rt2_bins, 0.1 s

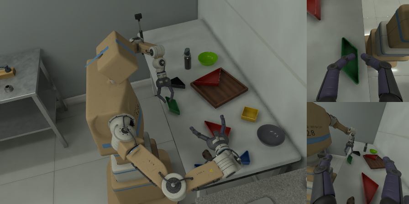R 410 -233 305, -10 99 -7, 99 11 13, 126, tips 0 -74 146, 0 74 147. L 286 173 71, 3 -59 -81, -100 -5 0, 13, tips 0 15 146, 0 -14 147. Base. Camera 152 -960 1290, 3 68 -73, 98 -16 -11

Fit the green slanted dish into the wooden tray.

0 128 128 128 128 128 128 0 128 128 128 128 128 128 128 128 122 128 128 128 229 128 128 128 128 128 128 128 128 128
